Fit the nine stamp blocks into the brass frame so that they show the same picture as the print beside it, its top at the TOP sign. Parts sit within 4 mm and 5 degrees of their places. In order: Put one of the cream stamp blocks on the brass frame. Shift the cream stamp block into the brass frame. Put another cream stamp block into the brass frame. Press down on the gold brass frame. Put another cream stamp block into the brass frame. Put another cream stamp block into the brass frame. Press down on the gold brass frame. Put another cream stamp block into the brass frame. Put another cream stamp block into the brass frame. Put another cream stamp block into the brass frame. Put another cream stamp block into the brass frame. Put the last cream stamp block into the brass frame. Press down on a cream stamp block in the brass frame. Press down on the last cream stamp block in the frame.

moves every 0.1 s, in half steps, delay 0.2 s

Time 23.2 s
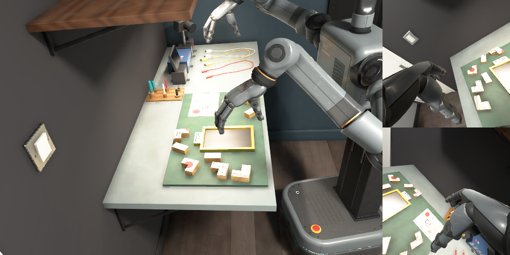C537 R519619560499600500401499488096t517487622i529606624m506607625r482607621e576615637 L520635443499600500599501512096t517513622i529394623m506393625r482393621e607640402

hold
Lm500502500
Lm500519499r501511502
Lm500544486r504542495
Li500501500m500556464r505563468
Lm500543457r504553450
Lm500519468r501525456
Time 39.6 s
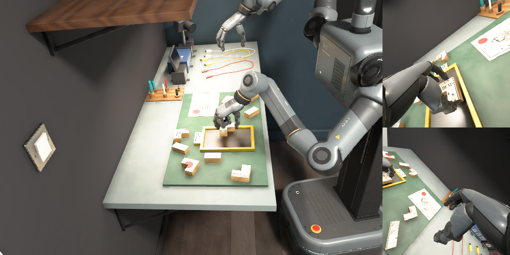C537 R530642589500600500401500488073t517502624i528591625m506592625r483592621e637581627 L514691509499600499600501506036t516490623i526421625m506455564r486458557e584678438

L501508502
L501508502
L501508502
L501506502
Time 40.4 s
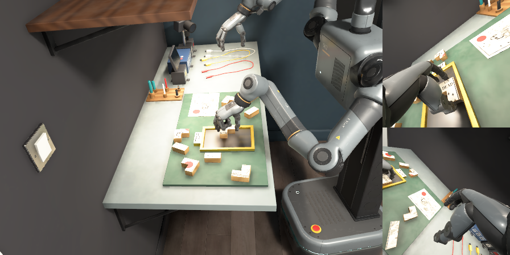C537 R530642589500600500401500488073t517502624i528591625m506592625r483592621e637581627 L514694510499600499600501505036t516490623i526421625m506455564r486458557e585679438

L500500500t502488499i499512498
L500498500t500499500i500501500
Lt500501500i500499500
Lt500501500i500499500
L500498500500498500500t500502500i500499500
Lt500502500i500498500
L500496500t501508500i501490500m500501504r500501503
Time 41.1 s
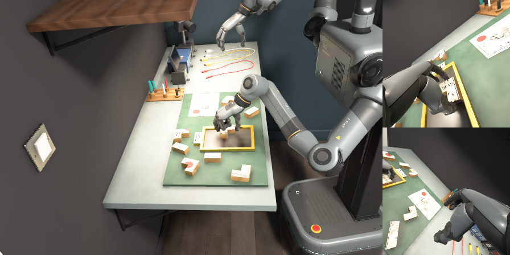C537 R530642589500600500401500488073t517502624i528591625m506592625r483592621e637581627 L514694510499600499600501506039t516493623i527419625m506455564r486458557e585679438

L500494500t501507500m500501507r500502506
L500486500t501503500m500502507r500502507
L501476497500502500500i500498500m500500506r500501506
L501456488500510500500m500500504r500500504
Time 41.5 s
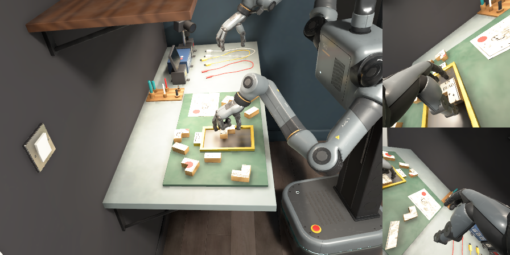C537 R530642589500600500401500488073t517502624i528591625m506592625r483592621e637581627 L514692510499600499600501506050t516499623i528410625m506456570r487460562e584678439

L503444474500522500500m500499503
L505460448500544500500
L509482424502564499500m500500501r500500501
L512494411502574499500
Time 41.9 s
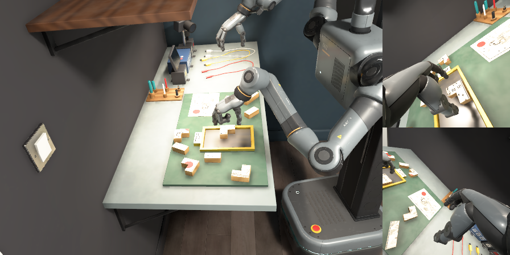C537 R530642590500600500401500488073t517502624i528591625m506592625r483592621e637581627 L514683504499600499599501488049t517498623i528409625m506456574r487460566e586675432

L511498410500578500500
L511500410500578500500
L511500410502578499500
L510500408501578497500
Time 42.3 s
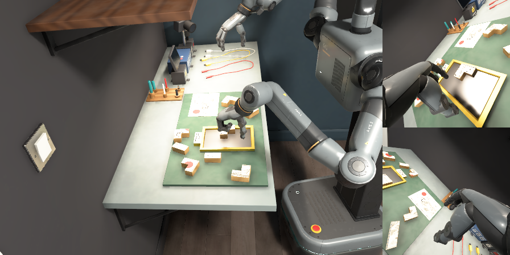C537 R530642589500600500401500488073t517502624i528591625m506592625r483592621e637581627 L517682484499600500576501436049t517498623i528409625m506456575r487460567e600669416

L508500409499576498500
L508500409500576500500
L510502412499576498500
L510514426499566498500
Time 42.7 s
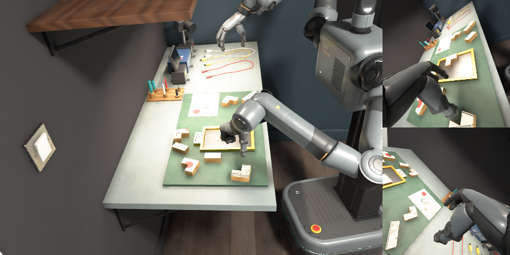C537 R530642589500600500401500488073t517502624i528591625m506592625r483592621e637581627 L519682465499600500529501404049t517498623i528409625m506456575r487460567e602663411

L507526443499552498500
L504530467499530498500
L500526487499510498500
L501518497
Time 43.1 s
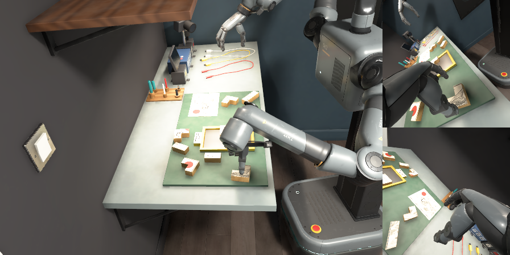C537 R530642589500600500401500488073t517502624i528591625m506592625r483592621e637581627 L521686452499600501490501400049t517498623i528409625m506456575r487460567e599661412

L502508499
hold
hold
hold
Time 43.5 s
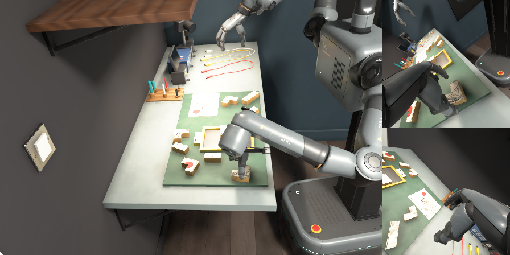C537 R530642589500600500401500488073t517502624i528591625m506592625r483592621e637581627 L521689452500600500490500401049t517498623i528409625m506456575r487460567e599662412

L500508500
L501516502
L501524502
L500528500
L502524499
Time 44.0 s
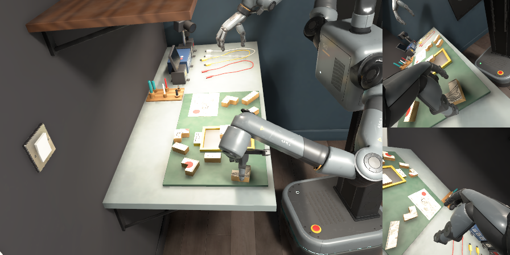C537 R530642589500600500401500488073t517502624i528591625m506592625r483592621e637581627 L521692452500600500490500401049t517498623i528409625m506456575r487460567e600663412

L502516499
L500508500
hold
hold
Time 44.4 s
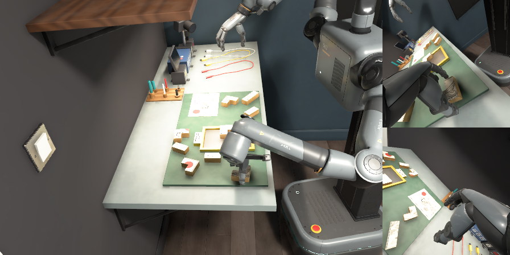C537 R530642589500600500401500488073t517502624i528591625m506592625r483592621e637581627 L521696452500600500490500401049t517498623i528409625m506456575r487460567e600665412

hold
Lt500494500i499506500
Lt500488500i499512500
Lt500488500i499512500
Lt500499500i500501500
Lt501493500i500507500m500500499r500500499
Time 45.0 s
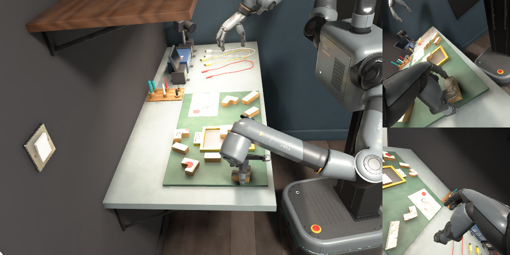C537 R530642589500600500401500488073t517502624i528591625m506592625r483592621e637581627 L521696452500600500490500401038t517491624i527417625m506456575r487460567e600665412

Lt501485499i499515498m500500497r500500497
Lt501479498i498520497
Lm500500497r500500497
L500492500t503478497i498521496m500500497r500500497
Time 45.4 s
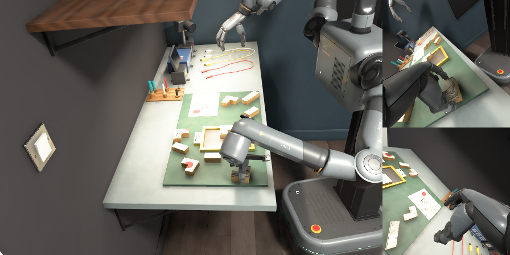C537 R530642589500600500401500488073t517502624i528591625m506592625r483592621e637581627 L521696452500600500490500401035t516489624i527419625m506456572r487460564e600665412

L500482500t504478497m500500497r500500497
L500462504m500500497r500500497
L501440511m500500497r500500497
L501442533500498500500
